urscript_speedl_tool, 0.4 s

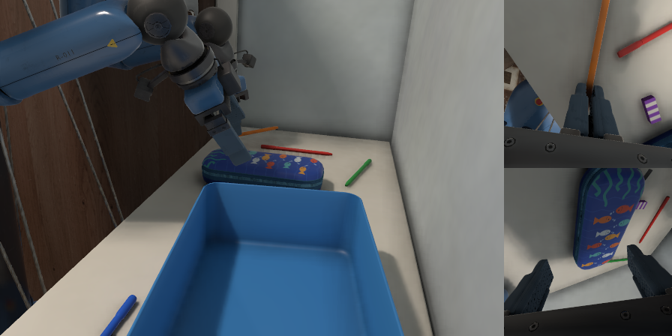R -15 203 674, 46 80 38, -12 -37 92, 94. L -31 275 942, 19 98 11, 62 -3 -78, 8. Base. Camera 317, 2 36 93, 100 -4 0

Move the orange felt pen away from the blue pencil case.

speedl(in_tool([0.000, 0.000, 0.000, 0.00, 0.00, 0.00]), a=5) # right
rq_move(0) # right
speedl(in_tool([0.008, -0.026, 0.065, 0.01, -0.03, 0.22]), a=5) # left
rq_move(254) # left
set_base([0.000, 0.000, 0.000])
